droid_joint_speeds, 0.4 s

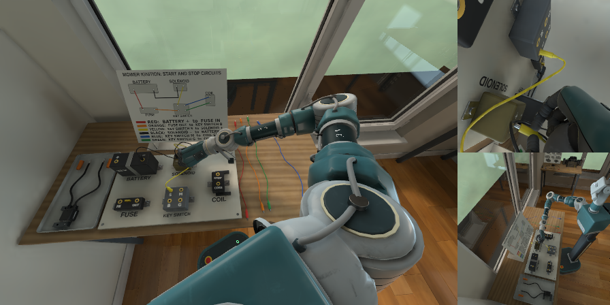R joints 65 56 -101 111 -46 4 33, 503 -28 101, 79 37 -48, -45 89 -5, 0, tips 16 35 107, 19 55 109, 7 45 63, -10 43 56, -22 41 51. Torso joints 757. Base. Head -29 57. Camera 114 -37 645, 47 -26 -84, -48 -88 0

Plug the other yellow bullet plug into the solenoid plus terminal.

[0.32, 0.14, -0.22, 0.20, 0.03, 0.04, 0.11, 1.00, 0.000, 0.000, 0.000, 0.000, 0.000, 0.000, 0.000, 0.000, 0.000, 0.000, 0.000, 0.000, 0.000, 0.000, 0.000, 0.000, 0.000, 0.000, 0.000, 0.00, 0.00]
